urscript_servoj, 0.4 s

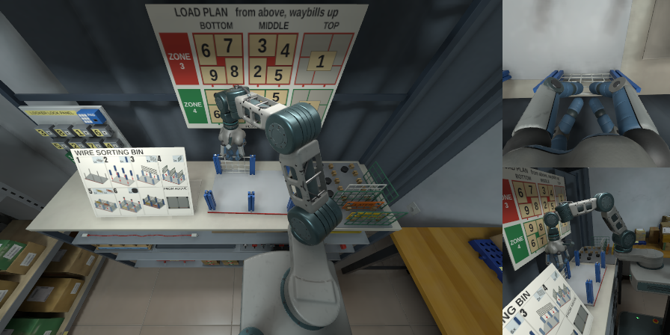R joints 3 -42 25 83 0 73 -6, 559 255 1005, 0 0 -100, 71 70 0, 22, tips 0 -21 157, 21 0 157, 0 21 157, -21 0 157. Torso joints 584. Base. Camera 18 165 1552, 65 1 -76, 2 -100 0
servoj([0.0597, -0.7302, 0.4297, 1.4460, -0.0021, 1.2668, -0.1053])
rq_move(219)
set_thumb([0.000, -0.021, 0.157])
set_index([0.021, 0.000, 0.157])
set_middle([0.000, 0.021, 0.157])
set_ring([-0.021, 0.000, 0.157])
set_torso([0.584])
set_base([0.000, 0.000, 0.0000])

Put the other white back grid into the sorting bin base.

servoj([0.1894, -0.7753, 0.2374, 1.6144, -0.0014, 1.2916, -0.1905])
set_thumb([0.000, -0.020, 0.157])
set_base([0.000, 0.000, -0.0001])
